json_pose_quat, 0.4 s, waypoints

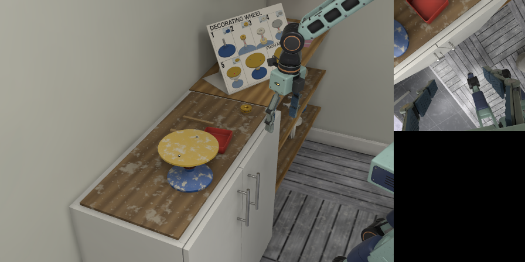R 395 185 200, 7 -1 -100, -1 -100 1, 104. Camera -348 1213 1018, 61 -55 -56, -69 -72 -4
{"arm": {"position": [0.395, 0.185, 0.200], "rotation": [0.003, 0.999, -0.003, 0.035], "gripper": 0.104}}

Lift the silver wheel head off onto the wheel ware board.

{"arm": {"position": [0.388, 0.277, 0.164], "rotation": [0.022, 0.962, -0.017, 0.273], "gripper": 0.084}}
